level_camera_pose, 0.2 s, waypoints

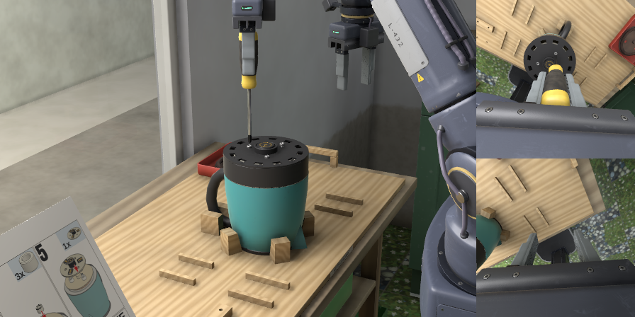R 228 398 1391, 0 100 0, 80 1 59, 56. L 13 309 1190, 0 100 0, 5 0 100, 29. Base. Camera 652, -1 38 93, 100 2 0
R557600598500600500580501559056 L503577547500600500505500600029 B500500500

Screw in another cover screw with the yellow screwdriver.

L503577548500600500455500589000
